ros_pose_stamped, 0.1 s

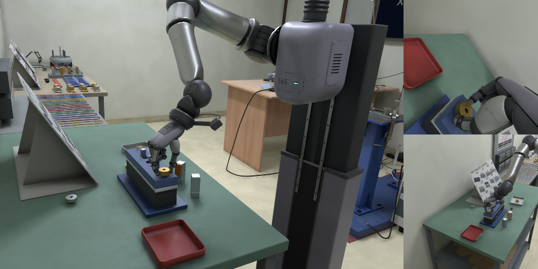R 492 -60 108, 0 0 -100, 100 -5 0, 12, tips 14 22 105, 12 56 105, 5 38 53, -8 35 47. Base. Camera 886 547 436, -61 -73 -31, -78 63 5
pose: {position: {x: 0.4924, y: -0.0604, z: 0.1077}, orientation: {x: 0.726, y: 0.688, z: -0.002, w: 0.001}}
gripper: {position: 0.0117}
thumb: {thumb_x: 0.0143, thumb_y: 0.0225, thumb_z: 0.1048}
index: {index_x: 0.0124, index_y: 0.0557, index_z: 0.1050}
middle: {middle_x: 0.0051, middle_y: 0.0379, middle_z: 0.0527}
ring: {ring_x: -0.0083, ring_y: 0.0352, ring_z: 0.0471}
base: {forward: 0.0000, left: 0.0000, turn_left: 0.000}

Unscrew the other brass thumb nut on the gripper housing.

pose: {position: {x: 0.4913, y: -0.0624, z: 0.1081}, orientation: {x: 0.545, y: 0.838, z: -0.001, w: 0.001}}
gripper: {position: 0.0000}
thumb: {thumb_x: 0.0139, thumb_y: 0.0409, thumb_z: 0.0987}
index: {index_x: 0.0144, index_y: 0.0407, index_z: 0.1010}
middle: {middle_x: 0.0051, middle_y: 0.0380, middle_z: 0.0527}
ring: {ring_x: -0.0083, ring_y: 0.0362, ring_z: 0.0471}
